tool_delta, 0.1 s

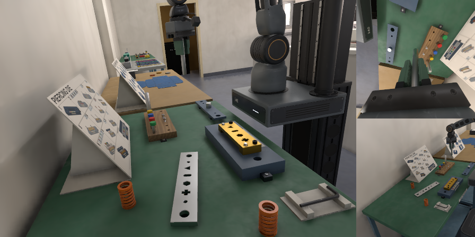R 10 61 885, 0 100 1, -75 0 -66, 15. Base. Camera 371, -4 34 94, 99 11 0

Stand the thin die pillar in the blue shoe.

R558494524500501500485 B500500500
